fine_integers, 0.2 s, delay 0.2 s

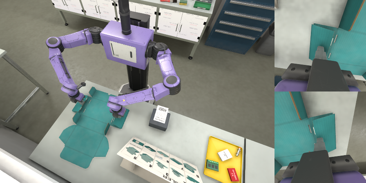R 515 -188 43, 0 0 -100, 3 -100 0, 0. L 504 122 42, 0 0 -100, 3 -100 0, 0. Base. Camera 774 388 958, -47 -21 -86, -38 93 -2
51497,-18764,4345,-31394,-533,0,0,50432,12175,4211,-31386,-511,11,0,0,0,0

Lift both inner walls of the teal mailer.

51507,-18588,2314,-31408,-559,-16,0,50502,11914,2395,-31399,-513,-1,0,-1,0,1
